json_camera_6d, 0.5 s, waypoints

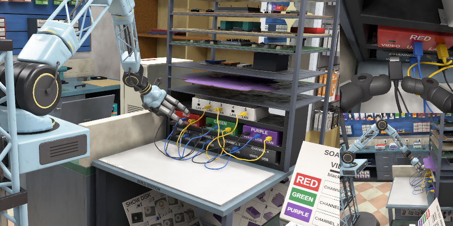R -11 11 1860, 51 62 59, 73 5 -68, 12, tips 0 -19 158, 30 95 176, 0 17 161, -30 94 176. Base. Camera 579, 3 -97 -23
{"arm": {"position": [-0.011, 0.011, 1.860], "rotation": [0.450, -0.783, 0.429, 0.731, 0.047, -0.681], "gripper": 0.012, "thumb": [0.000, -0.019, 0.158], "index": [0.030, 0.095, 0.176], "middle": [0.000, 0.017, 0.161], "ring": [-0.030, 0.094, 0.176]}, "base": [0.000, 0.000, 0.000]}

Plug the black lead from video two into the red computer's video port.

{"arm": {"position": [0.005, 0.020, 1.884], "rotation": [0.494, -0.772, 0.400, 0.687, 0.065, -0.724], "gripper": 0.000, "thumb": [0.000, -0.013, 0.154], "index": [0.030, 0.094, 0.176], "middle": [0.000, 0.006, 0.155], "ring": [-0.030, 0.094, 0.177]}, "base": [0.000, 0.000, 0.000]}
